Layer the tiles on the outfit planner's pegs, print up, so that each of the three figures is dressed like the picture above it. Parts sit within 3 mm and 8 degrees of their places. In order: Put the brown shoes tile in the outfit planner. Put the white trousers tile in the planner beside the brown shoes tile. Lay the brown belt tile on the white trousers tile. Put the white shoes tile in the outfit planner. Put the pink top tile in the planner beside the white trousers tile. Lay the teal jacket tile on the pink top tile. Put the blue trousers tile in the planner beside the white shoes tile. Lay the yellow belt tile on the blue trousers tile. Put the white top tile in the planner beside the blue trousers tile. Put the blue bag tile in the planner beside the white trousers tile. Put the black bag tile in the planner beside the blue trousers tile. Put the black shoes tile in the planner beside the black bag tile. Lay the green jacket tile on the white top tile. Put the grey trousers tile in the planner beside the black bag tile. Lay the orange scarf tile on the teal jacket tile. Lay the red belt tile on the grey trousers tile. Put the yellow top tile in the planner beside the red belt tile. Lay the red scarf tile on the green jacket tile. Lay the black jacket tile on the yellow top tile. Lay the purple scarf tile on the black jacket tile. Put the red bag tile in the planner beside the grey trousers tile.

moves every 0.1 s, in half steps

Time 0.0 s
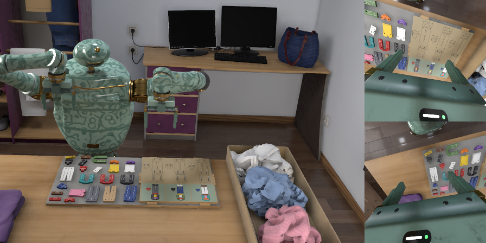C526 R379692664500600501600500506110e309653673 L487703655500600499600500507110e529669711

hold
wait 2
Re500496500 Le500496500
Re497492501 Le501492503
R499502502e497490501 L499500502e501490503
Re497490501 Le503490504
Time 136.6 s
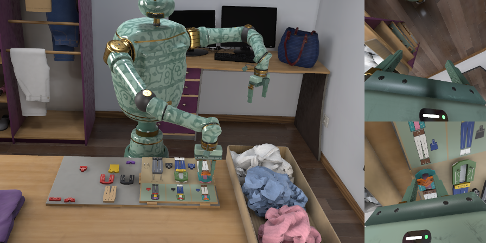C526 R538745634500600500400500496040e471674656 L605703745501600500571500571110e594638817

R498502500
hold
hold
R498498500
hold
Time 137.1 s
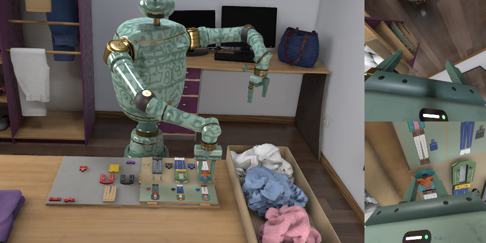C526 R538745634500600500400500496040e470674656 L605703745501600500571500571110e594638817

hold
R500502500
R500504500
R500508502
R498512502
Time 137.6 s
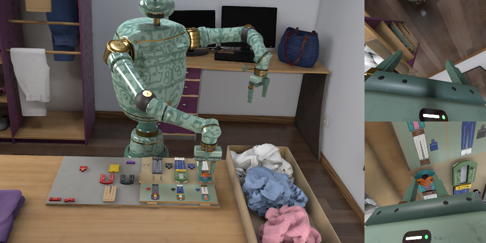C526 R538747634500600500400500497040e471674656 L605703745501600500571500571110e594638817

R498516500
R500514500
R500506502
hold
hold
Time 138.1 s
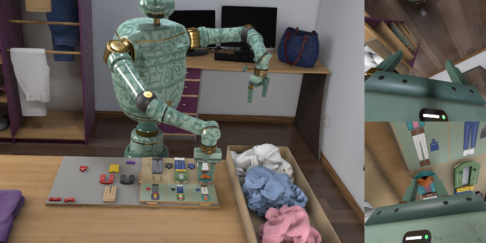C526 R538749634500600500400500496040e471675657 L605703745501600500571500571110e594638817

R498500500500502500510
R498500500500502500505
R500496500
R498476500
R490458499500506500500
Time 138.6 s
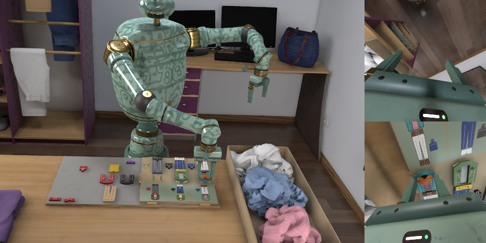C526 R537747634500600500400500497045e471675656 L605703745501600500571500571110e594638817

R455464487500526500500e445478460
R418478476500550500505
R388492470500566500500
R373496467502574500500
R369500465502578500500
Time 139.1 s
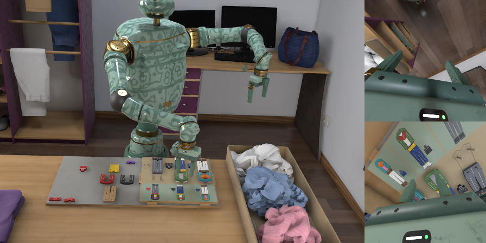C526 R512742627500600500413500549050e447671645 L604702745501600500571500571110e594638817

R371500465500578500500
R369500465500578500500
R369500465502580500500
R369500465502578500500
R369500467500576502500
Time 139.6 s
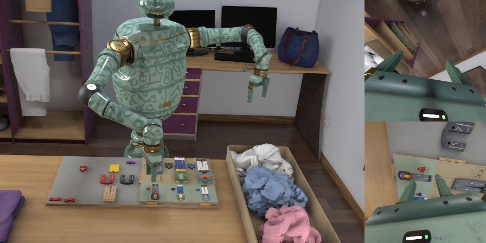C526 R477742617501600500468500595050e416665644 L604703745501600500571500571110e594638817

R371498467500578502500
R371498467500578500500
R371500465500576500500
R371500465500576502500
R371498465500576502500
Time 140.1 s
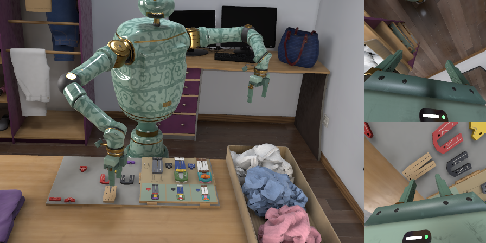C526 R442742607500600500540500592050e395658650 L604702745501600500571500571110e594638817

R373498467500576500500
R373498467500576500500
R373500467500576500500
R373500467500576500500
R373500467498576502500
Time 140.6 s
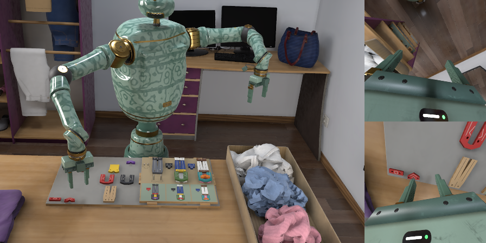C526 R408742597500600500591499542050e385652656 L604702745501600500571500571110e594638817

R379510468498572502500
R396524473500562500500
R433540483500540500500
R469546492498518502500
R492532499
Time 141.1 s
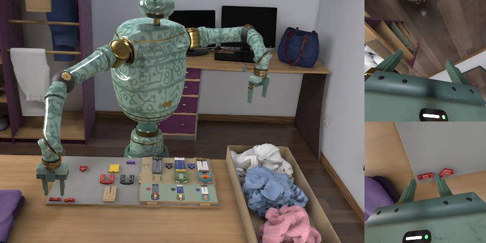C526 R389750592500600500600500503050e388658654 L604702745501600500571500571110e594638817

R500514500500500500500
hold
hold
hold
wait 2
R502498502
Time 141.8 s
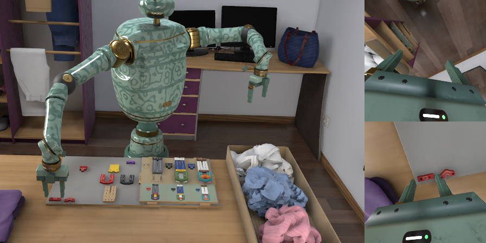C526 R389752592500600500600500503050e389659654 L604702745501600500571500571110e594638817

hold
hold
hold
R498506500
R496514500
R498518500e514508493
